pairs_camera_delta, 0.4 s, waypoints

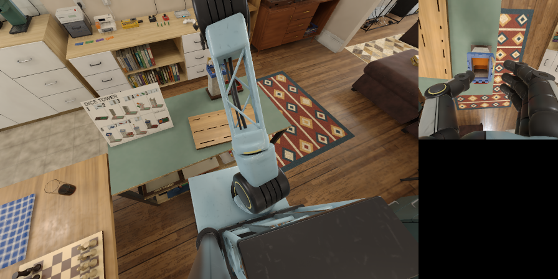R 10 -550 880, -1 43 90, -38 -84 39, 58, tips 0 -41 176, 30 40 178, 0 40 178, -30 40 178. Camera 844, 0 -49 -87

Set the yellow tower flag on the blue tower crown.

position x=+5 y=-4 z=-55 rotation rx=-0.3 ry=+0.0 rz=+0.0 grip=+6 thumb thumb_x=+0 thumb_y=-3 thumb_z=+0 index index_x=+0 index_y=+2 index_z=+0 middle middle_x=+0 middle_y=+2 middle_z=+0 ring ring_x=+0 ring_y=+2 ring_z=+0
